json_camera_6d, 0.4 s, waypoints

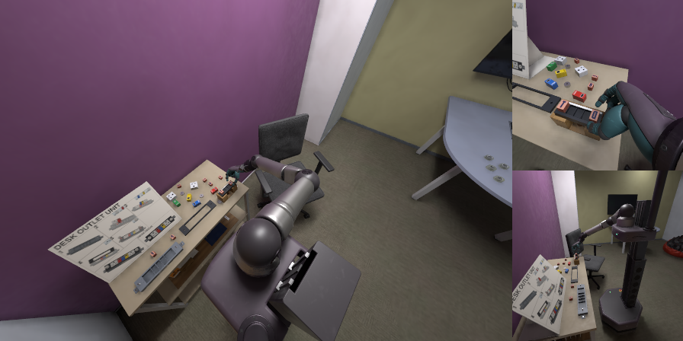R -161 69 1076, -35 85 41, -79 -49 36, 21, tips 16 22 124, 15 72 126, 7 44 65, -10 41 58, -22 42 53. Base. Camera 1774, 0 -60 -80
{"arm": {"position": [-0.161, 0.069, 1.076], "rotation": [-0.504, 0.197, -0.841, -0.792, -0.495, 0.359], "gripper": 0.021, "thumb": [0.016, 0.022, 0.124], "index": [0.015, 0.072, 0.126], "middle": [0.007, 0.044, 0.065], "ring": [-0.010, 0.041, 0.058], "little": [-0.022, 0.042, 0.053]}, "base": [0.000, 0.000, 0.000]}

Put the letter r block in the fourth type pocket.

{"arm": {"position": [-0.171, 0.046, 1.049], "rotation": [-0.536, 0.272, -0.799, -0.792, -0.490, 0.364], "gripper": 0.022, "thumb": [0.016, 0.021, 0.124], "index": [0.015, 0.073, 0.126], "middle": [0.007, 0.043, 0.074], "ring": [-0.010, 0.040, 0.063], "little": [-0.021, 0.040, 0.058]}, "base": [0.000, 0.000, 0.000]}
